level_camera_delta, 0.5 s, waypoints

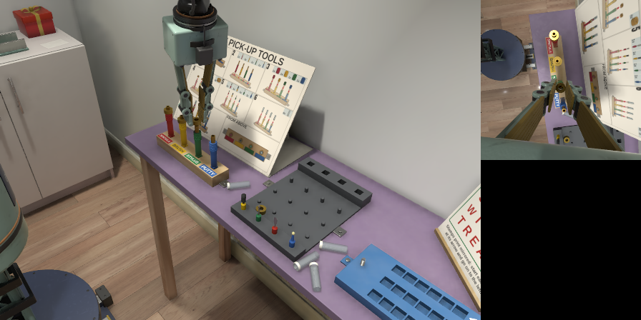R -107 481 843, -7 99 13, 89 0 45, 23. Camera 637, 1 59 80, 100 -1 0

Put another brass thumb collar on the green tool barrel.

R500513501500500500477
